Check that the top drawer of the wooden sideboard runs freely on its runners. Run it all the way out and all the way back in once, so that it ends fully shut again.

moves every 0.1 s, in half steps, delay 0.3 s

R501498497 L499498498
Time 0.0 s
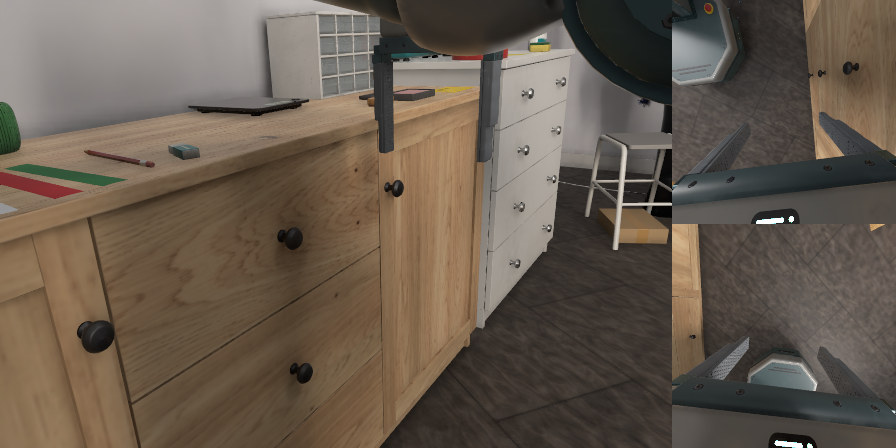C519 R650534384500600500581500441128e702477318 L530538417500600500419500559128e458471372

hold
L496498497
L494500496501502502500
L489504496501504502500
L487506497501506502500e499502498
R499498498 L483508497500506504500
L479512497500508504500
L474514497501510506500
L470518499501512506500
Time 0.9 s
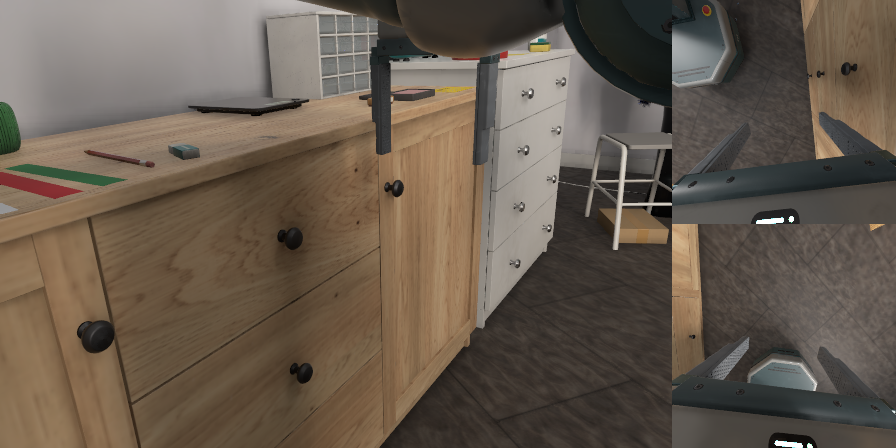C519 R650534384500600500581500441128e702477318 L529539417499600500420499561128e457472371

L468520498499514507500
L465522497497516508500e491518496
R501498497 L464526496498518510500e492522497
L462528495498520510500e492528497
L461530493498520510500e491528496
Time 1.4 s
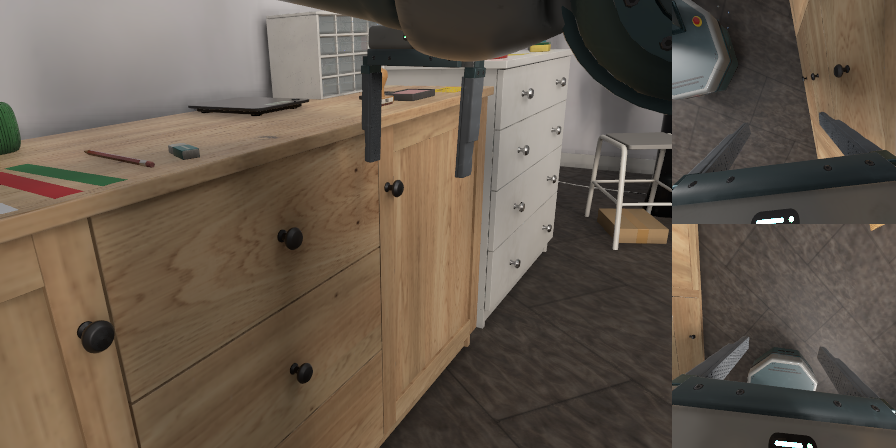C519 R650534384500600500581500441128e702477318 L523543417495600500425497567128e456473370

L461532493496522511500e493534499
L461534493497524513500e493534499
L461536493496528513500e494536501
L462538492496528513500e493534499
L464538491493530513500e497538504
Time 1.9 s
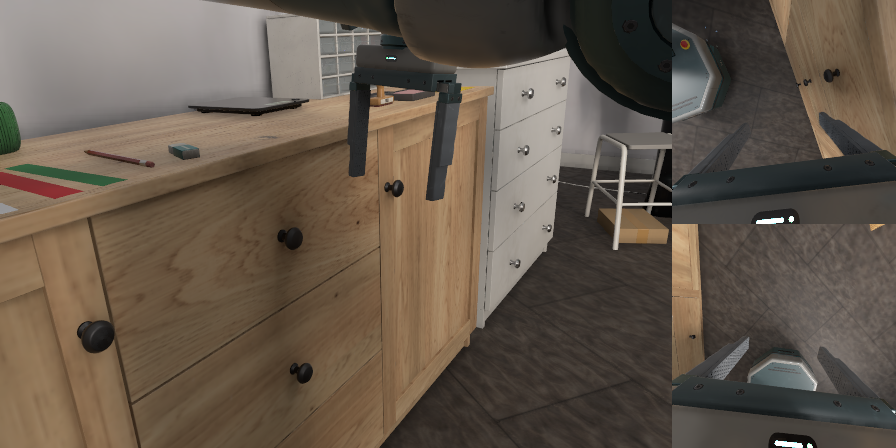C519 R650534384500600500581500441128e702477318 L516549416488599499436493577128e453478368

L466538490493532513500e496536502
L467538492491534513500e498540505
L469538491491534513500e501536506
L471538492491536513500e505534511
L472536494490536516500e504534512
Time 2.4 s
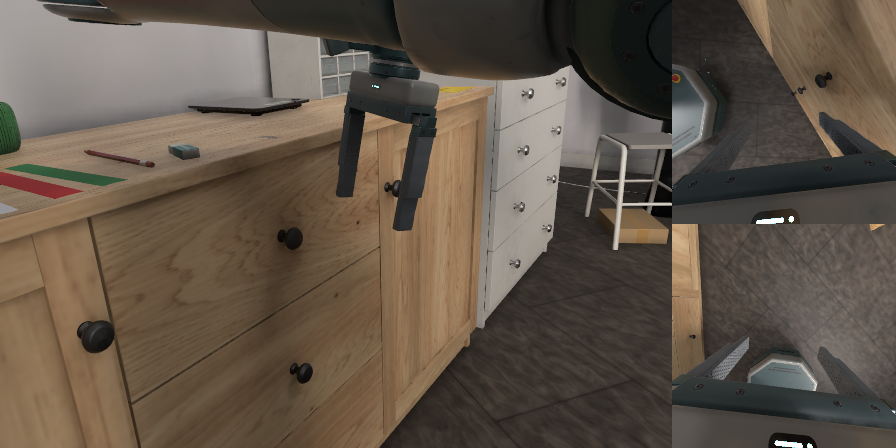C519 R650534384500600500581500441128e702477318 L508557415480598498454492589128e452484368

L475534495490538516500e504532513
L478532496490538516500e508530516
L479530495490538516500e510526515
L480528496490538516500e511524517
L483524497488538517500e513522516
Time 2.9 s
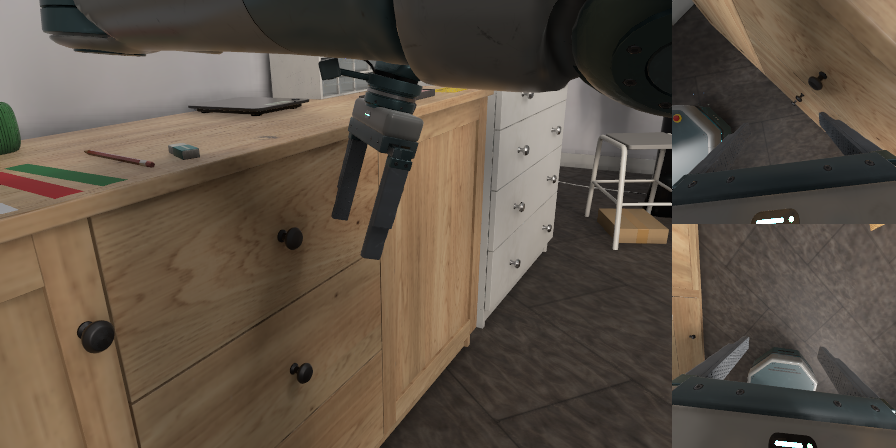C519 R650534384500600500581500441128e702477318 L502565414469595497479496598128e453490369

L485522501487540515500e513520518
L486518503487538515500e513518518
L484516504488538517500
L487512504488536517500
L487508504488536517500
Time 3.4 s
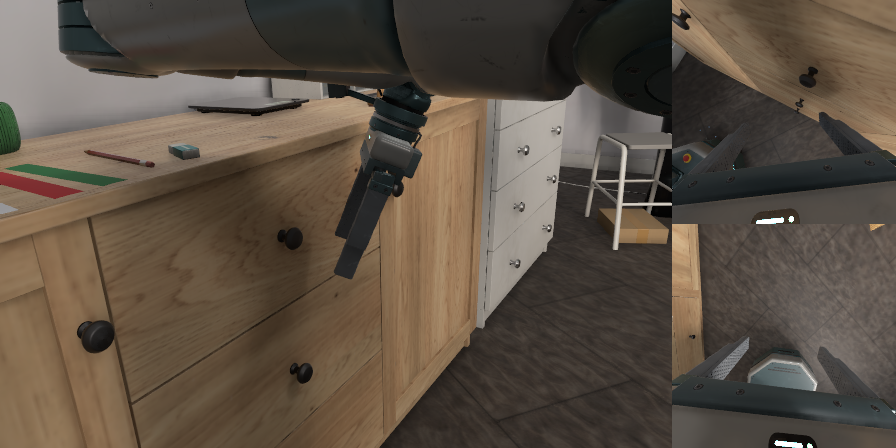C519 R650534384500600500581500441128e702478318 L499571414459591500506503600128e455494372

L487506506490534516500
L486504507491532518500e512510514
L488502508491530518500e512510514
L488498508490528516500e512510514
L489496510492526515500e511510513
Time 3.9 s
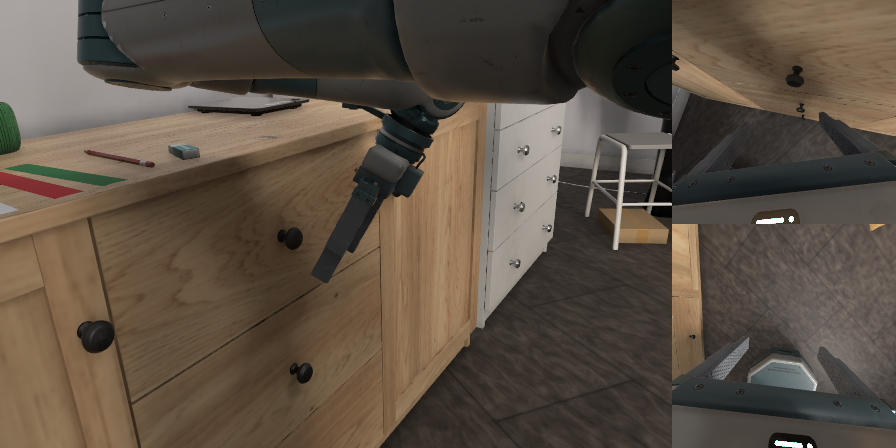C519 R650534384500600500581500441128e702478318 L496574415449586504530514594128e457496374

Re496502504 L489494510492524515500e512494514
L490494507494522514500e512492514
Re496502502 L491492509494522514500e513488513
L488490508492524515500e512490514
Re496502502 L487490509492524515500e512488514
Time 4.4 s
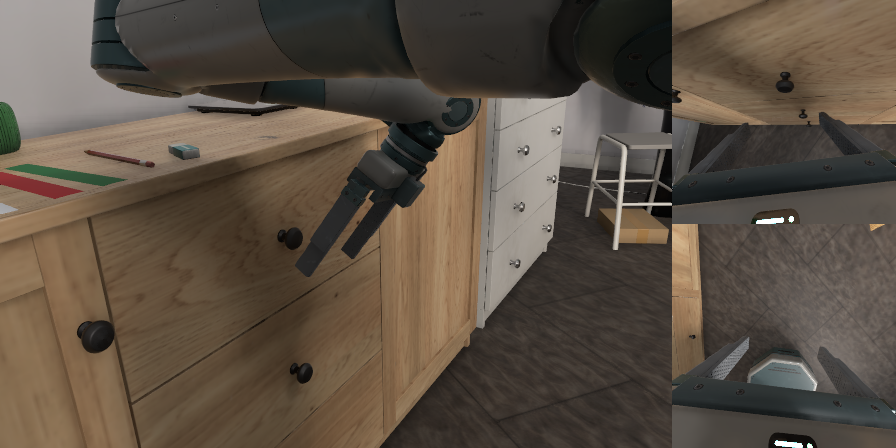C519 R650534384500600500581500441128e702477318 L493574417441581509544523587128e459497376

L487490509492522515500
L488490508493516513500
L491492504496512509500
L494494501498508505500
L497496499
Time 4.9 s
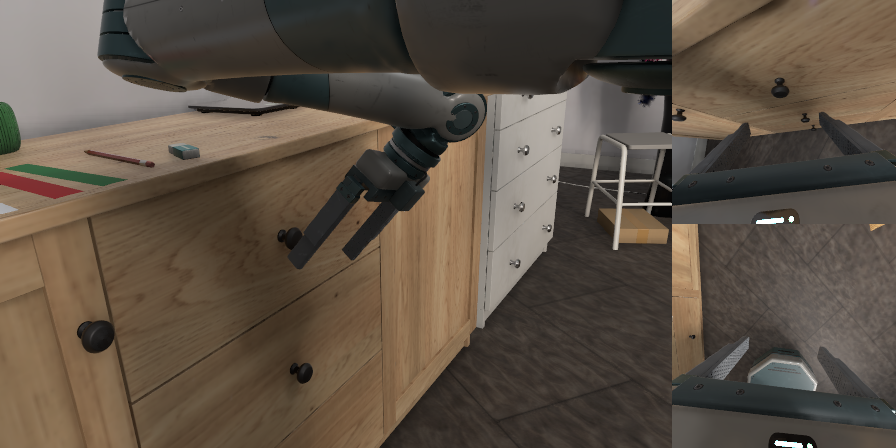C519 R650534384500600500581500441128e702477318 L492573419437576513553531579128e460495378

L500496500499502503500
hold
hold
hold
hold
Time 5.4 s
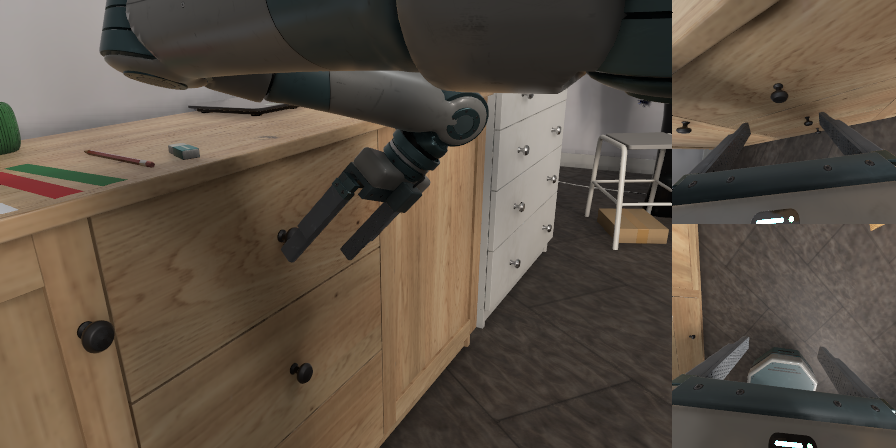C519 R650534384500600500581500441128e702477318 L491572419434574514555534576128e461495379

hold
L501496497
L500494496
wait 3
L487496506500500500482
L473496518500500500465
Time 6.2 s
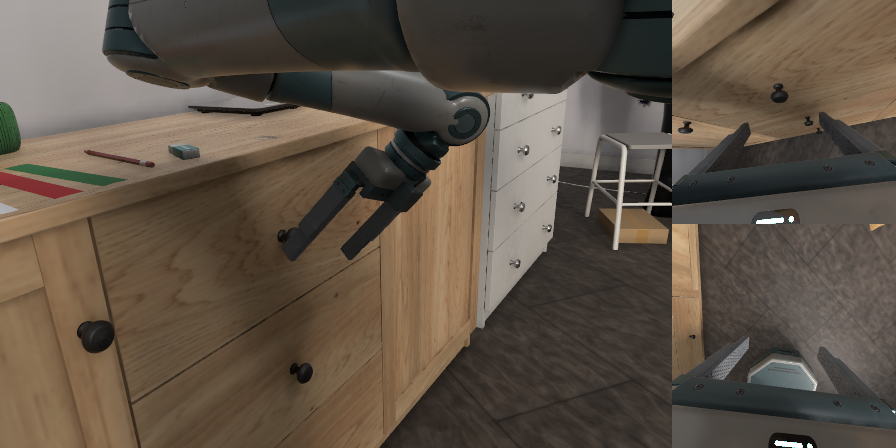C519 R650534384500600500581500441128e702477318 L491572419434574514555535576128e460495379

L460496527
L453496532502500499482
L455496531
L459496530503500501483
L469496522
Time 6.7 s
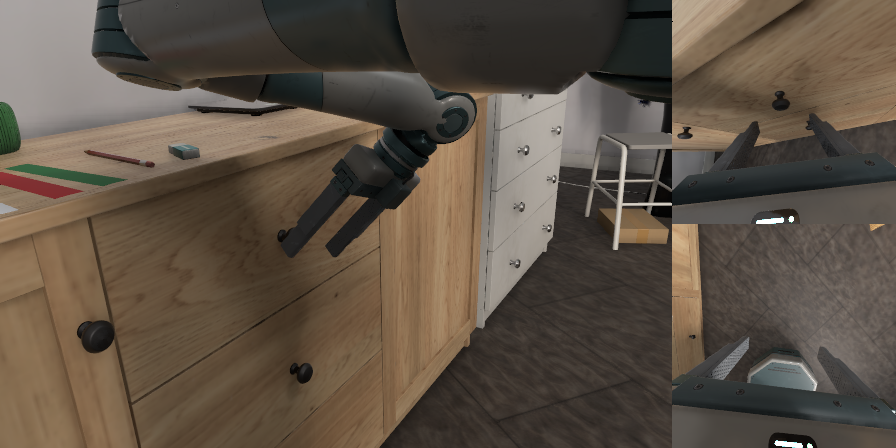C519 R650534384500600500581500441128e702477318 L486572423434574514555535576075e458496376

L477496516
L487496509
L493498504500500500500
hold
L499498498500500500460
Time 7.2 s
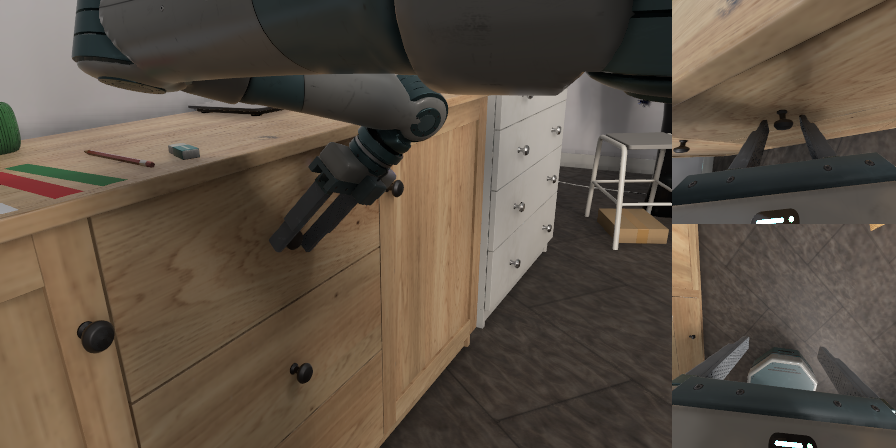C519 R650534384500600500581500441128e702477318 L479572428434574514555534576058e456496373

L499496498500500500460
L501496497500500500460
L501496497500500500466
hold
hold
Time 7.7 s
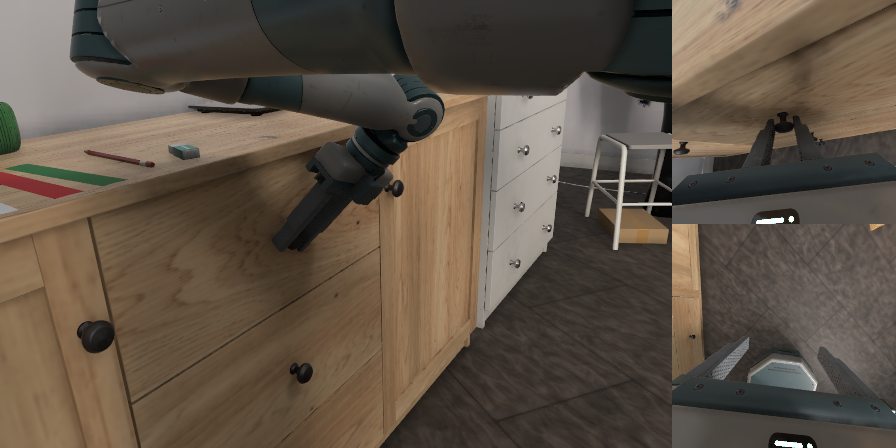C519 R650534384500600499581500441128e702477318 L479572428434574514555534576034e456496373

L504496496
L511496490
L522496482
L535496471
L553498458
L569498445
R501498497 L580498437
L588498434
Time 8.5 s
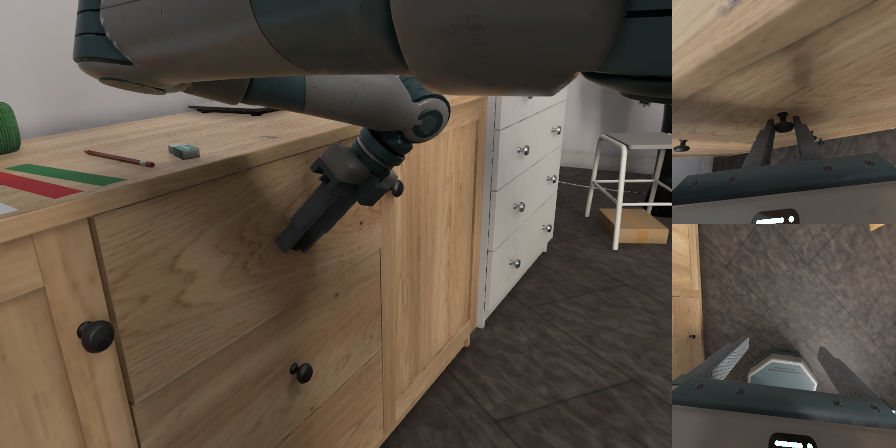C519 R649534384500600499581500441128e702477318 L482572425434574515555534576034e457496374

L589498433
R501498497 L589498431
L589498431
L589498431
L589498431
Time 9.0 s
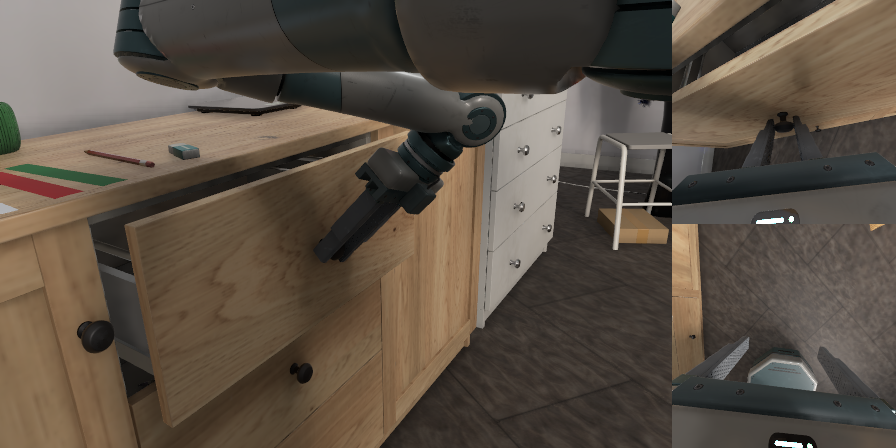C519 R649534384500600499581500441128e702477318 L498572414434573515555534577034e464496383

L589498433
L589498433
L588496434
L588496434
L589496431
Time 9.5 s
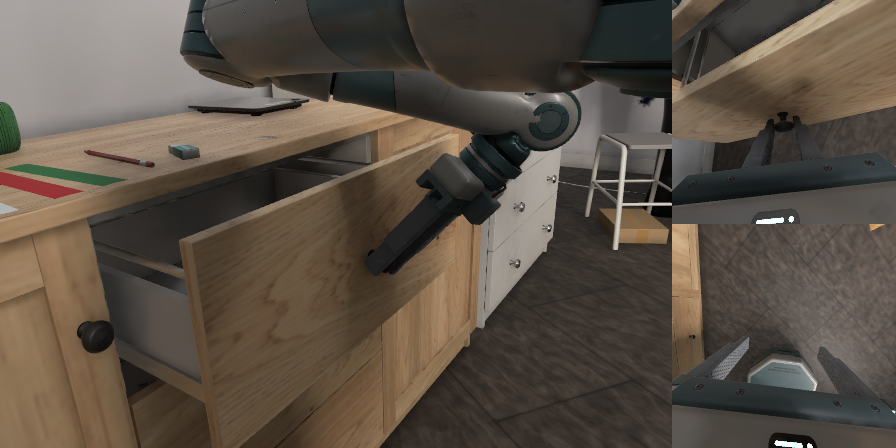C519 R650534384500600499581500441128e702477318 L514572402434573515555534577034e478497394

L589496431
L589496431
L589496431
L589496431
L582496436
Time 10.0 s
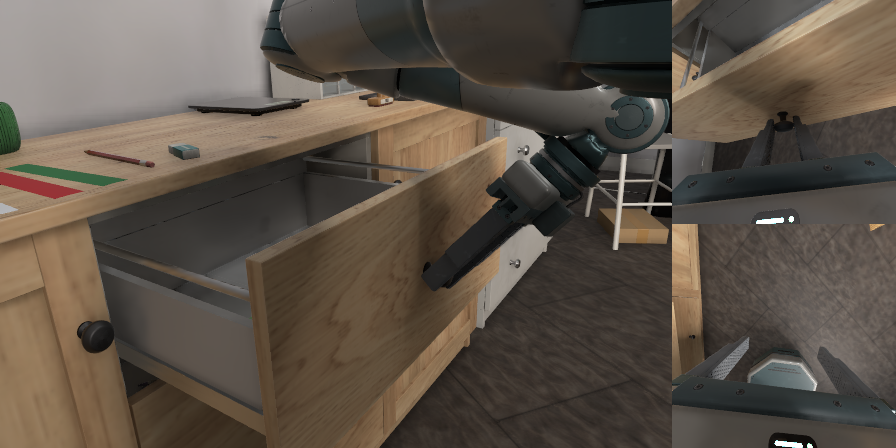C519 R650534384500600499581500441128e702477318 L531572390434573515555534576034e499497405

L570496447
L553496458
L540496469
L529496477
L521496483
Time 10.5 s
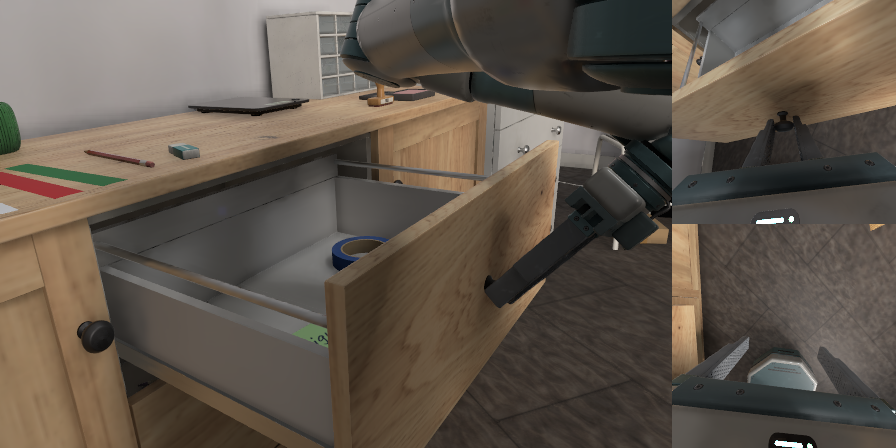C519 R650534384500600499581500441128e702477318 L545572380434573515555534576034e519500410

hold
hold
hold
hold
L509496491e512492501
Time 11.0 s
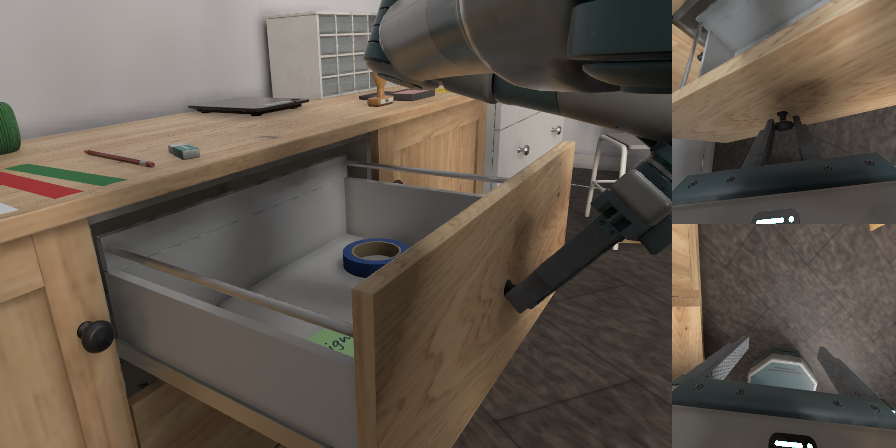C519 R650534384500600500581500441128e702477318 L548572378434573515555534576034e523501411

L513496489e517486503
L515496486e524482504
L517496485e527478504
L519496484e530474505
L519496484e531474504
L519496484e530480503
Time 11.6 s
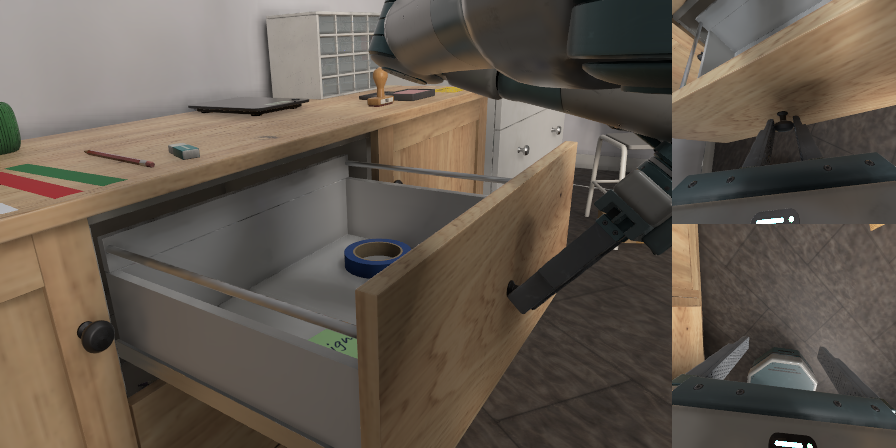C519 R650534384500600499581500441128e702477318 L549572377434573515555534576034e526499412

L499498498500500500500e497502499
L499496498499500498500e487510497
hold
hold
hold
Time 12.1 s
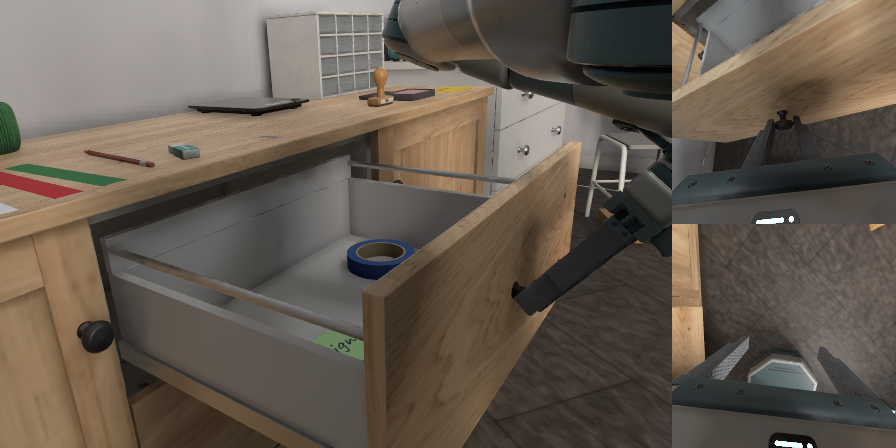C519 R650534384500600499581500441128e702477318 L550572376434573515555534576034e528496412

R499500498
L498496501
L488496508e487480500
L475496517e472468498
L455496531e457448495
L437496545e432450489
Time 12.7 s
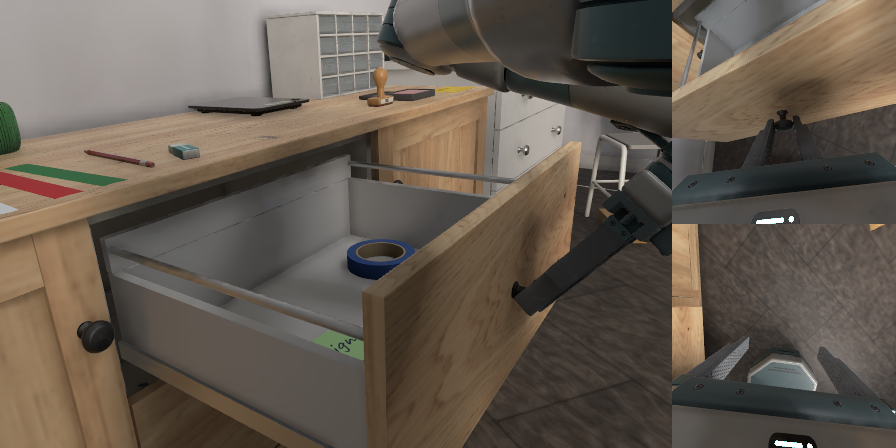C519 R650534384500600500581500441128e702477318 L550572376434574514555534576034e527496412

R499498498 L427496555e407462484
L420496558e390482477
L417496562e385490470
L415496563
R499498498 L415496563
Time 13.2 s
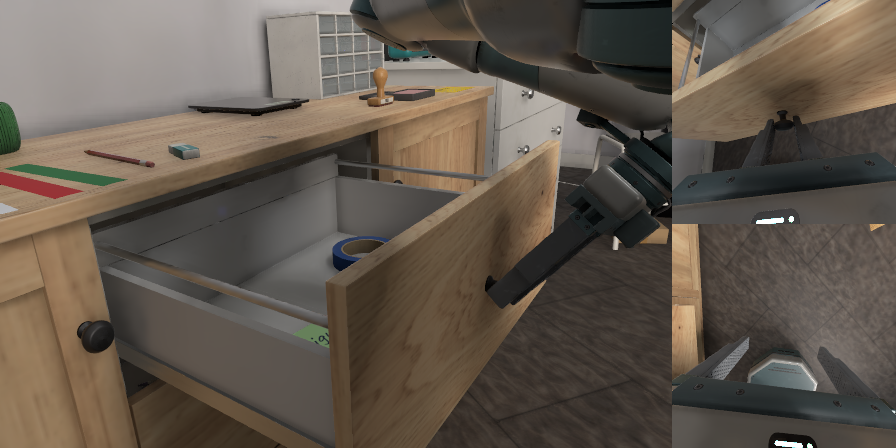C519 R650534384500600500581500441128e702477318 L541572383435575514556534576034e513489409

L415496563
L415496563
L415496563
L415496563
L415496563
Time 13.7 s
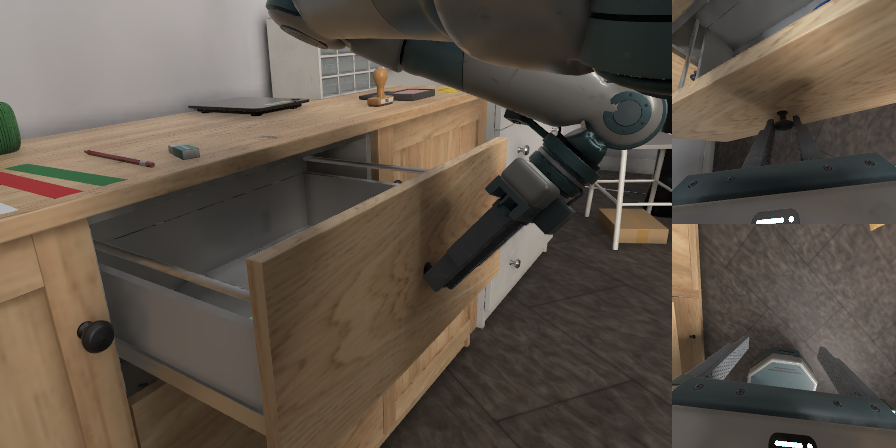C519 R650534384500600500581500441128e702477318 L525572394435575514556534576034e490488401

L415496563
L415496563
L415496563
L413496564
L413496564
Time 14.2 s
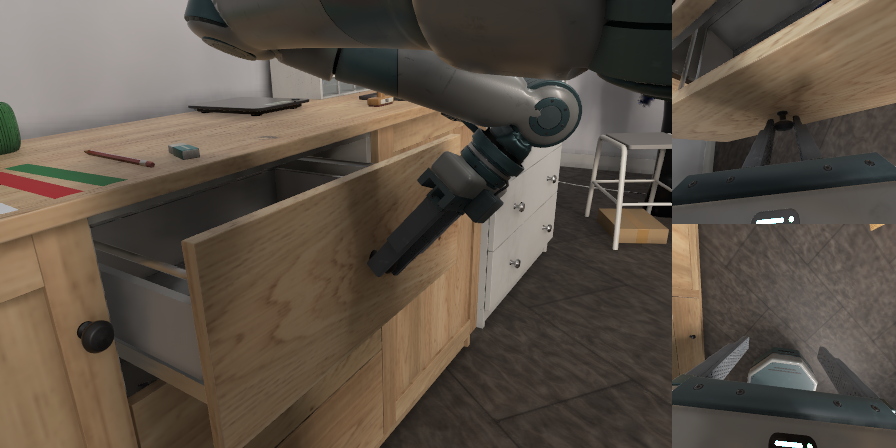C519 R650534384500600500581500441128e702477318 L509572406435575514556534576034e472491389

L415496563
L419496561
L421496557
L429496551
L437496545
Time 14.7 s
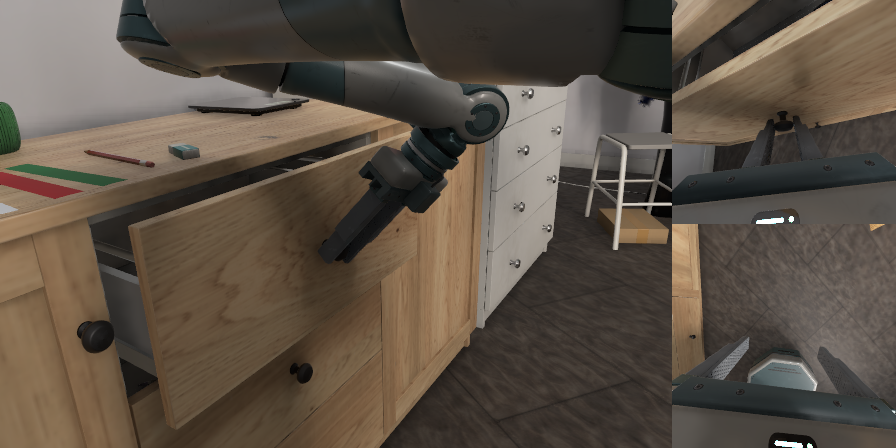C519 R650534384500600500581500441128e702477318 L493572418435575514556534576034e461494379

L451496536
L461496529
L469496522
L475496517
L479496515
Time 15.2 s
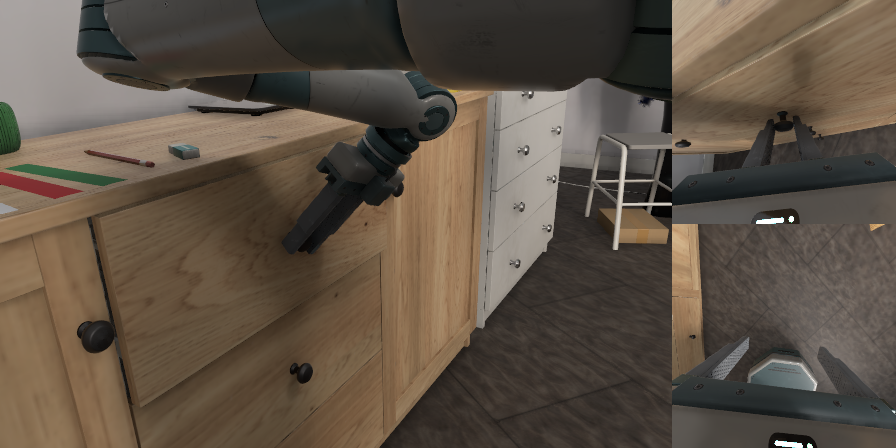C519 R650534384500600500581500441128e702477318 L481572426435575514555534576034e456496373

L480496514
hold
hold
hold
hold
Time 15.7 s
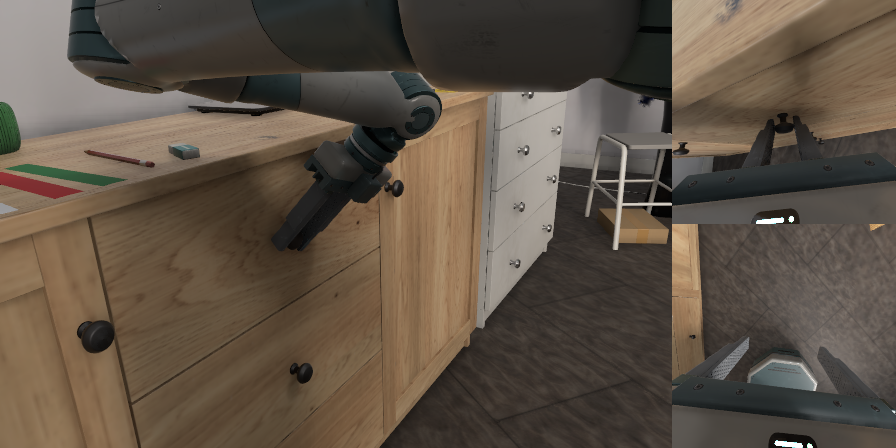C519 R650534384500600500581500441128e702477318 L478571428435575514555534576034e455496372

L495498503
L499498498502502504530
L501498497
hold
hold
L502498495500500500507
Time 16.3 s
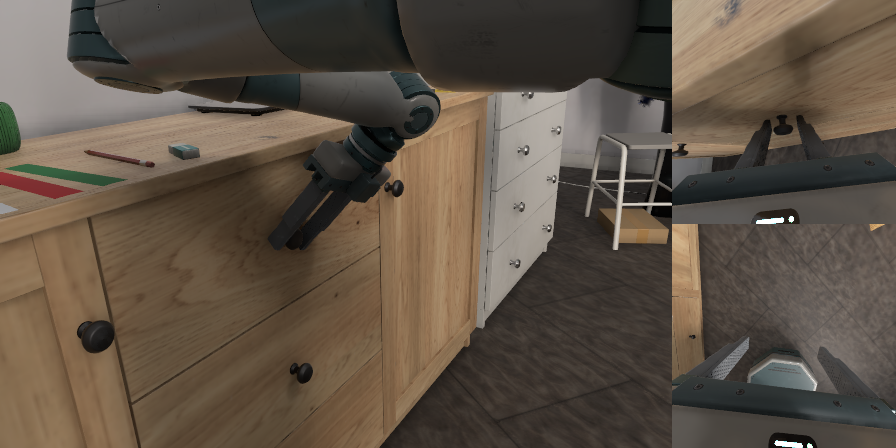C519 R650534384500600499581500441128e702477318 L478571429435574514555534576064e455496373

R501498497 L513498487
L530496476500500500525
L554488460
L572480444500500500532
L588472434
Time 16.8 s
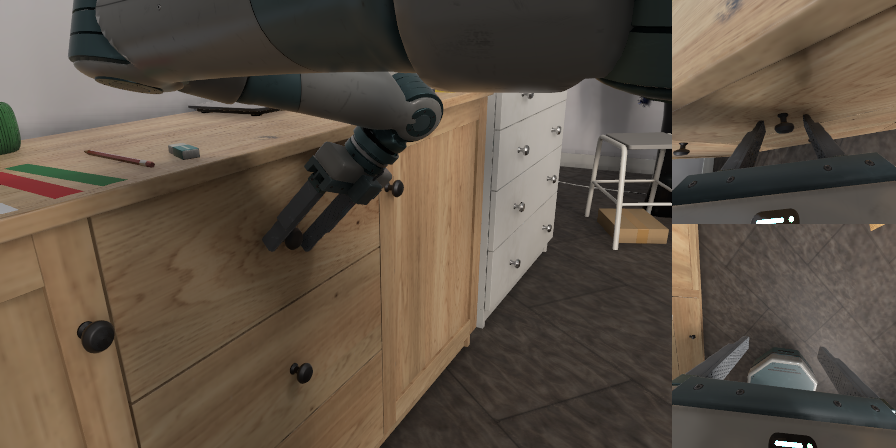C519 R650534384500600500581500441128e702477318 L480572427434574514555534576096e456496373

R501498497 L591470428
L585470433
L573474441
Re496502504 L555480457e541480538
L538486470e532482529
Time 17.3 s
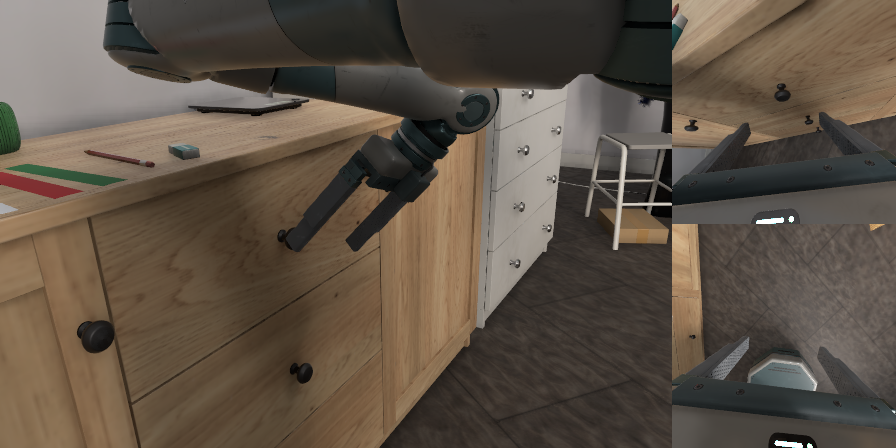C519 R650534384500600499581500441128e702477318 L496567415434574515556534576128e463493381

L522490482e522482518
hold
L504496496
hold
hold
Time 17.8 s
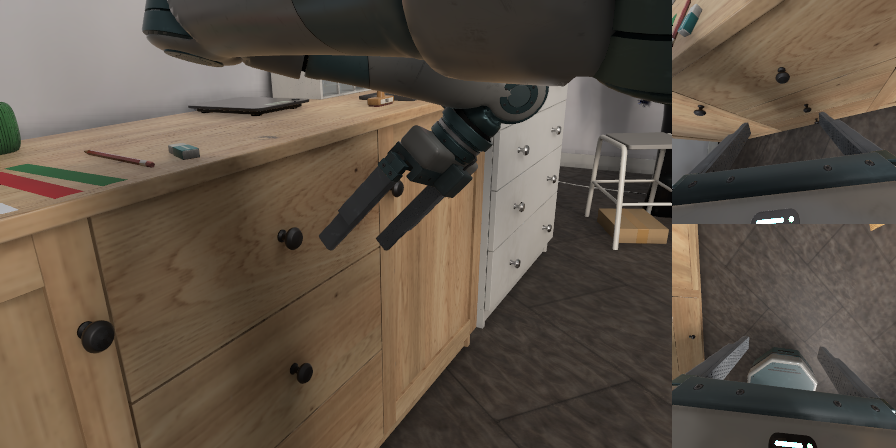C519 R650534384500600499581500441128e702477318 L504565409434574515555534576128e468490386

hold
hold
hold
hold
hold
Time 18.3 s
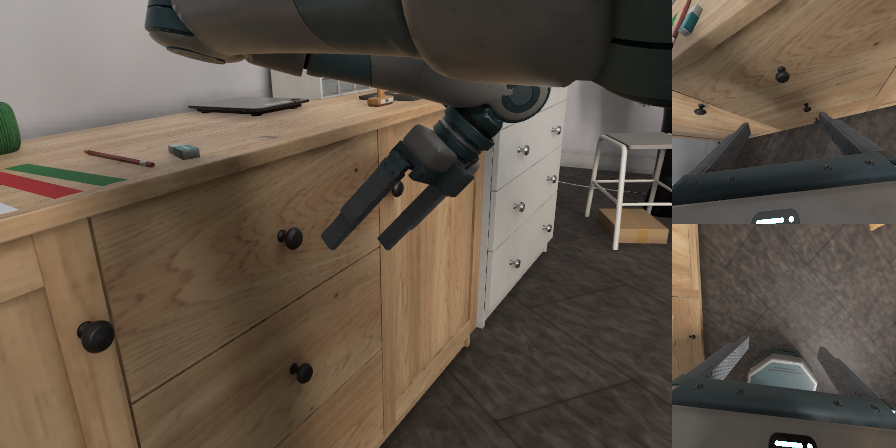C519 R650534384500600500581500441128e702477318 L504565409434574514555534576128e468490386

hold
hold
hold
hold
hold
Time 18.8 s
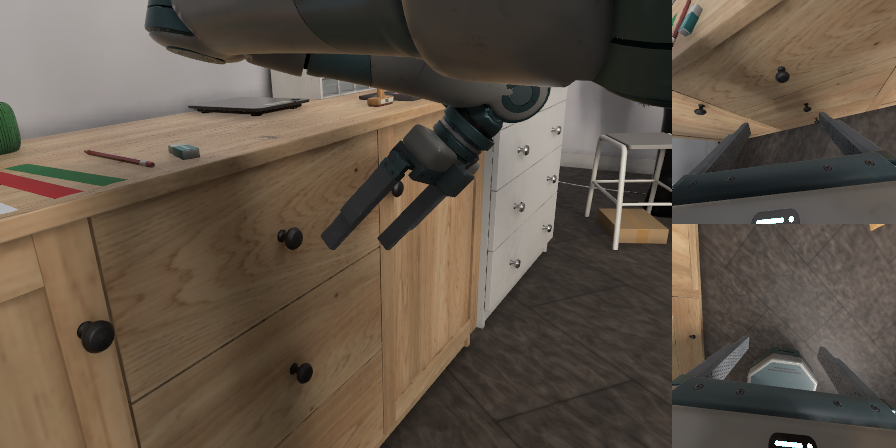C519 R650534384500600500581500441128e702477318 L504565409434574514555534576128e468490386

done
